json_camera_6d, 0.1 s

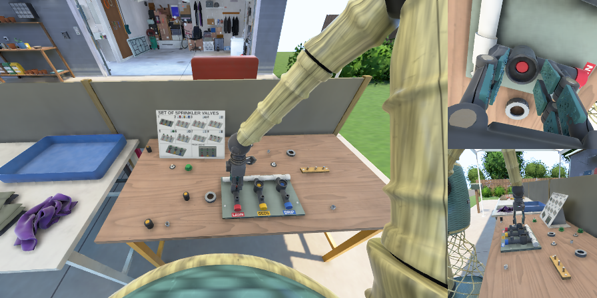R 57 157 705, 0 76 65, 6 65 -76, 45. Base. Head 0 41. Camera 666, 0 -76 -65
{"arm": {"position": [0.057, 0.157, 0.705], "rotation": [0.998, -0.036, 0.048, 0.059, 0.652, -0.756], "gripper": 0.045}, "base": [0.000, 0.000, 0.000], "head": [-0.007, 0.713]}

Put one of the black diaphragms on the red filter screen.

{"arm": {"position": [0.049, 0.140, 0.697], "rotation": [0.998, -0.035, 0.048, 0.059, 0.652, -0.756], "gripper": 0.049}, "base": [0.000, 0.000, 0.000], "head": [-0.007, 0.713]}
